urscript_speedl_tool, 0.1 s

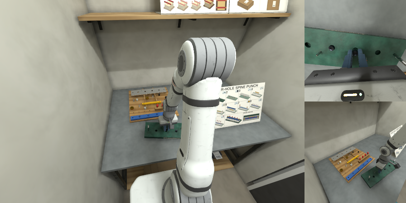R 98 642 431, 0 100 0, -98 0 -17, 15. Base. Camera 692, 0 67 74, 100 0 0

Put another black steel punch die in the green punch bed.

speedl(in_tool([0.001, 0.000, 0.046, 0.00, 0.00, 0.00]), a=5)
rq_move(243)
set_base([0.000, 0.000, 0.00])
